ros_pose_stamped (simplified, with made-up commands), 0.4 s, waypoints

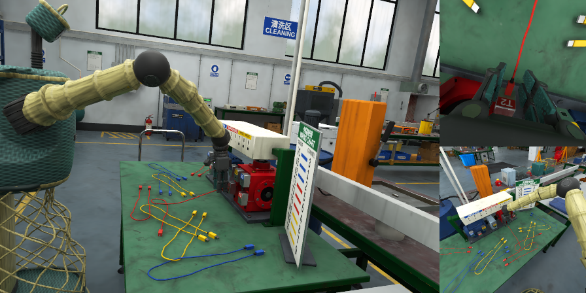R 840 -226 89, 10 1 -99, -2 100 0, 36. Base. Camera 390 -1522 533, 31 93 -18, 95 -29 10
pose: {position: {x: 0.8402, y: -0.2263, z: 0.0889}, orientation: {x: -0.009, y: 0.999, z: 0.003, w: 0.051}}
gripper: {position: 0.0362}
base: {forward: 0.0000, left: 0.0000, turn_left: 0.000}

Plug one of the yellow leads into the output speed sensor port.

pose: {position: {x: 0.8066, y: -0.2527, z: 0.1162}, orientation: {x: 0.037, y: 0.998, z: 0.001, w: 0.051}}
